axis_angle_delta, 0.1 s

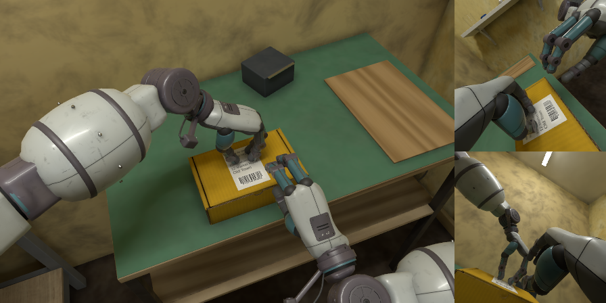R 573 29 138, 91 17 -39, 39 0 92, 38, tips 21 29 153, 30 87 155, 6 87 155. L 692 74 93, 0 0 -100, -14 99 0, 17, tips 21 -39 153, 30 -75 154, 6 -77 154. Base. Camera 197 147 710, 64 -5 -77, -20 -97 -10

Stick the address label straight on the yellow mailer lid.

right position: -0.7 -4.4 2.2; rotation: 0.27 -0.78 -0.56 0.2; gripper: 4.1; thumb: 0.0 -0.1 0.0; index: 0.0 0.2 0.0; middle: 0.0 0.1 0.0
left position: -0.8 -0.3 -0.8; rotation: 0.08 0.12 -0.99 0.5; gripper: 1.9; thumb: 0.1 0.0 0.0; index: 0.0 -0.2 0.1; middle: 0.0 0.0 0.0
base: 0.0 0.0 0.0
